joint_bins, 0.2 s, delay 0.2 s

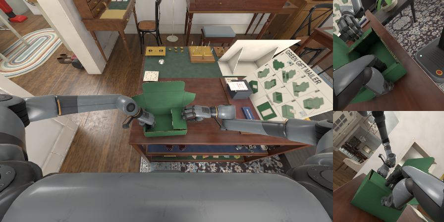R joints 40 66 -91 91 9 52 35, 434 -112 879, 3 68 -73, 4 73 68, 30, tips 17 23 123, 26 70 125, 6 70 124, -15 71 121. L joints 55 62 -89 98 -85 37 129, 412 118 820, 0 21 -98, -4 98 21, 4, tips 16 -34 123, 24 -54 122, 6 -55 121, -13 -55 119. Torso joints 722. Base. Head 0 58. Camera 118 -1 1468, 53 0 -85, 0 -100 0

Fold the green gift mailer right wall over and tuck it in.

145 132 116 139 111 103 149 82 128 128 128 128 127 127 128 128 128 128 128 128 128 128 128 128 128 128 128 0 128 128 128 128 128 128 128 128 128 128 128 128 128 128 128 128 128 128
